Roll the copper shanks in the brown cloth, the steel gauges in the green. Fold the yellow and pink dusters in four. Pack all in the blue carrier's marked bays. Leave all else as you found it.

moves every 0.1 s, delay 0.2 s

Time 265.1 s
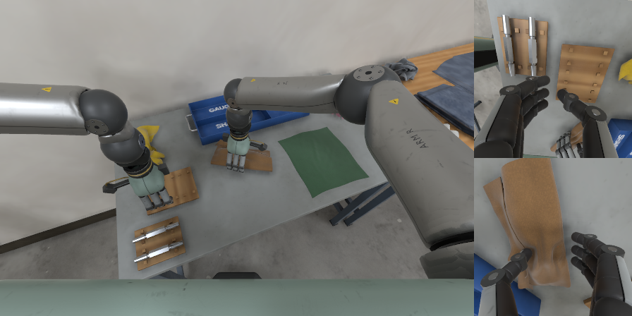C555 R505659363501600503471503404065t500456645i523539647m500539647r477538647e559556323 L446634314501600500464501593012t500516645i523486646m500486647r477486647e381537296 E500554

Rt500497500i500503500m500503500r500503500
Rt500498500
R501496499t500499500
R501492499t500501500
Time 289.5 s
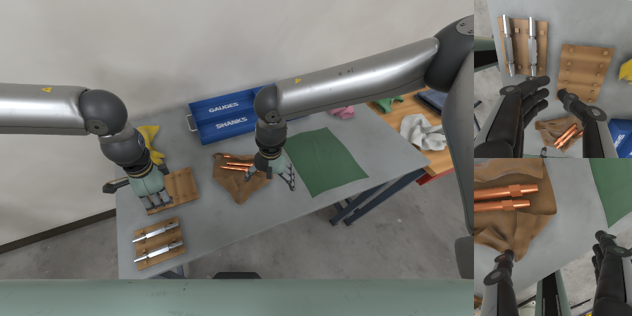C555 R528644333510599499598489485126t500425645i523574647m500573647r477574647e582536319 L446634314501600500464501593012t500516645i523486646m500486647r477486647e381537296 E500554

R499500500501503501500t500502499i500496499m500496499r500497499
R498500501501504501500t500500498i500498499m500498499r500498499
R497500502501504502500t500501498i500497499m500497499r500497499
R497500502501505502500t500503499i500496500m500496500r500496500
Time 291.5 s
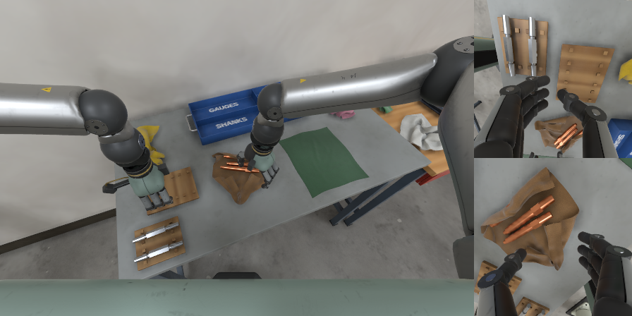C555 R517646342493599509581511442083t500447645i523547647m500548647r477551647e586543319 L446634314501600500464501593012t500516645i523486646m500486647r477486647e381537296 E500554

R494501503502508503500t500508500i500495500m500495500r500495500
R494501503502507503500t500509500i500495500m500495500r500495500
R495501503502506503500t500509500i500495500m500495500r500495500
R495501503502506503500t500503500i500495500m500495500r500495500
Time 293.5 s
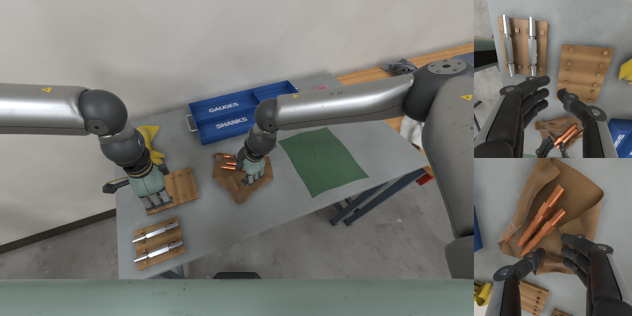C555 R509655347485597518560524424022t500480643i523520646m500520646r477522646e585552320 L446634314501600500464500593012t500516645i523486646m500486647r477486647e381537296 E500554

R501508499t500501500i500498500m500498500r500498500
R501506499t500502501i500496501m500497501r500497501
R501504498i500498501m500499501r500498501
Rt500499501i500501500m500500501r500500501
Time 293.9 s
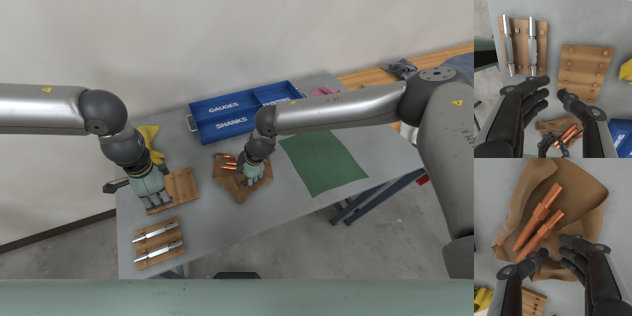C555 R509659347485597519560524424014t500484643i523517645m500516645r477518645e584555320 L446634314501600500464500593012t500516645i523486646m500486647r477486647e381537296 E500554

R500500499t500508498i500496499m500496499r500496499
Rt500499500i500499500m500499500r500499500
Rt500505498i500496499m500497499r500497499
R501499499t500498501i500500501m500501500r500499500
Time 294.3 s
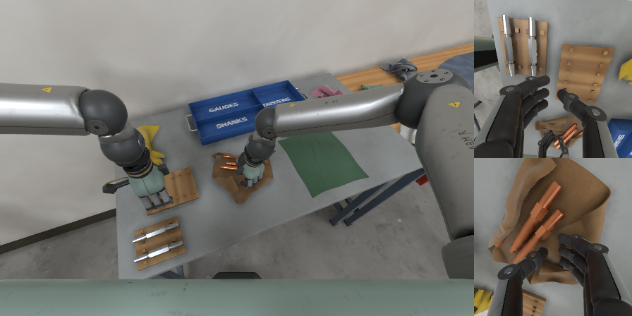C555 R509661347485597519560524424014t500484644i523516646m500516647r477517647e584556320 L446634314501600500464500593012t500516645i523486646m500486647r477486647e381537296 E500554

Rt500498501
R502499497
R504499494
R507499490
R509499487
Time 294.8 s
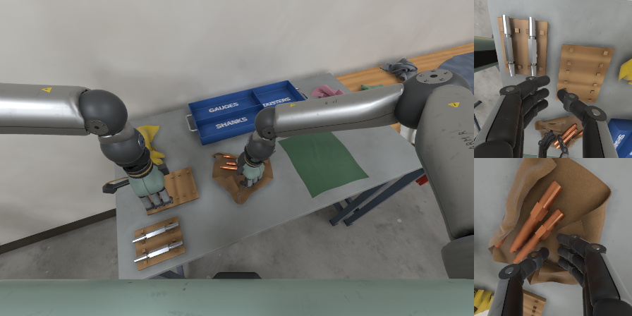C555 R509661347485597519560524424013t500484644i523515647m500515646r477515646e584556320 L446634314501600500464501593012t500516645i523486646m500486647r477486647e381537296 E500554

R511499484
R512499483
R513500481
R512500480
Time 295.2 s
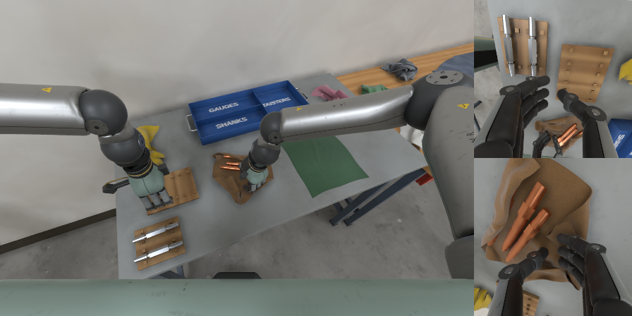C555 R513661341485597519560524424014t500484645i523515647m500515646r477515646e588556319 L446634314501600500464501593012t500516645i523486646m500486647r477486647e381537296 E500554

R512500482
R512499483
R511499482
R511500483
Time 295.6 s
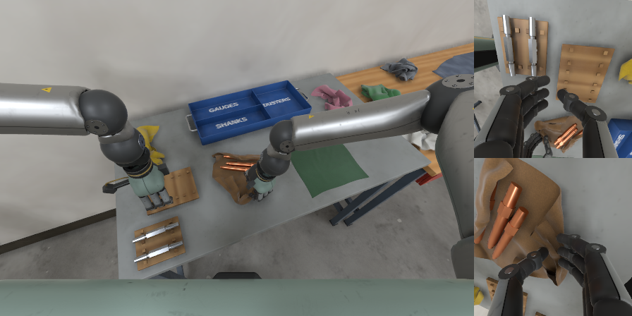C555 R518661334485597519560524424014t500484645i523515647m500515646r477515646e594556316 L446634314501600500464501593012t500516645i523486646m500486647r477486647e381537296 E500554

R512500482e510497496
R512500481e508498495
R512499481501500500500
R513500480
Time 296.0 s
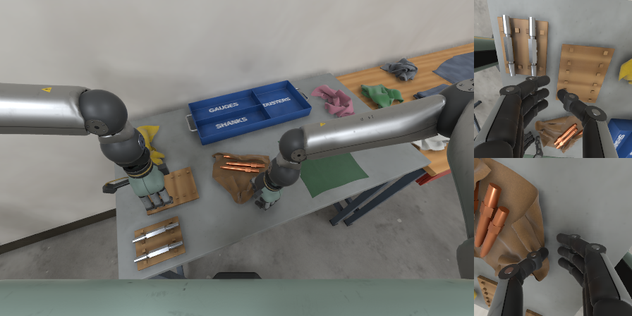C555 R523661326485597519560524424014t500484645i523515647m500515646r477515646e599556314 L446634314501600500464501593012t500516645i523486646m500486647r477486647e381537296 E500554

R512500481
R511500483
R509500485
R508500488
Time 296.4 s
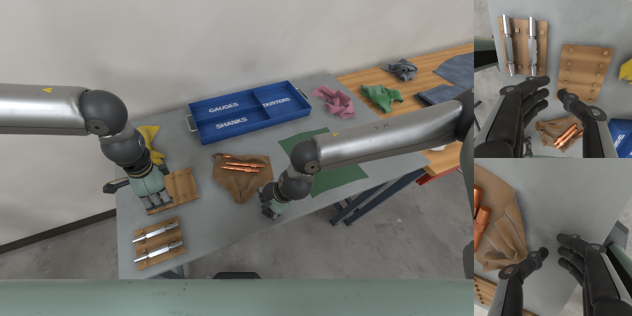C555 R528661318485597520560525424014t500484645i523515647m500515646r477515646e604557311 L446635314501600500464500593012t500516645i523486646m500486647r477486647e381537296 E500554

R505499491
R504498494
R502492497
R501486499
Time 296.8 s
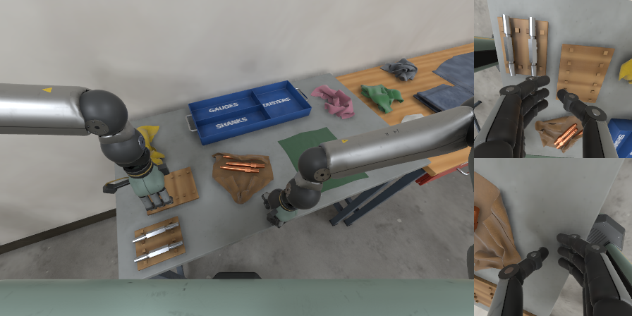C555 R531661313485597520560525424014t500484645i523515647m500515646r477515646e607557309 L446635314501600500464500593012t500516645i523486646m500486647r477486647e381537296 E500554

R500482499
R500484498
R500490499
hold
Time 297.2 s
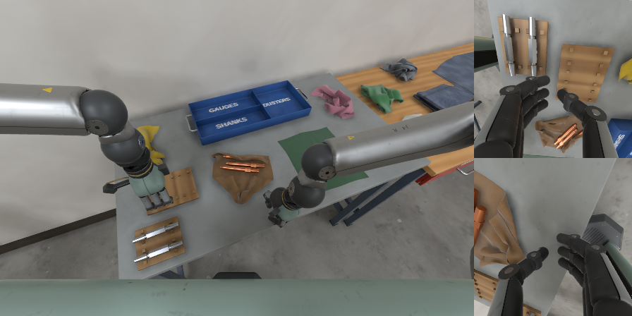C555 R532656313485597520560525424014t500484645i523515647m500515646r477515646e608554309 L446635314501600500464500593012t500516645i523486646m500486647r477486647e381537296 E500554

hold
hold
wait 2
R499499499
hold
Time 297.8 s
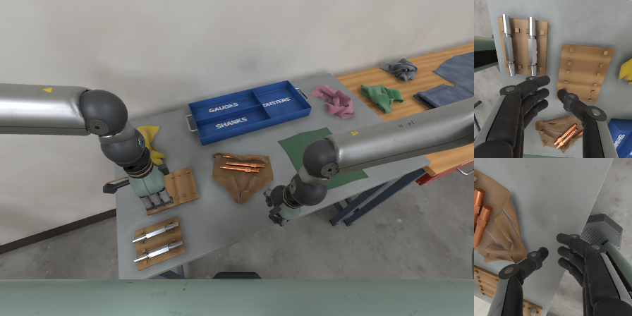C555 R531654313485597520560525424014t500484645i523515647m500515646r477515646e608552309 L446635314501600500464500593012t500516645i523486646m500486647r477486647e381537296 E500554

hold
R500500499
hold
B500499501
B499493507
B498481519
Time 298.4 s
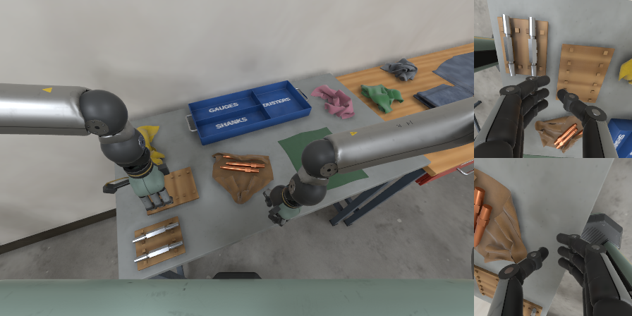C555 R531654313485597519560525424014t500484645i523515647m500515646r477515646e608552309 L446635314501600500464500593012t500516645i523486646m500486647r477486647e381537296 E500554

R502499499500500500500 B498467532
B497455544
R505500499 B497446552
B497440558
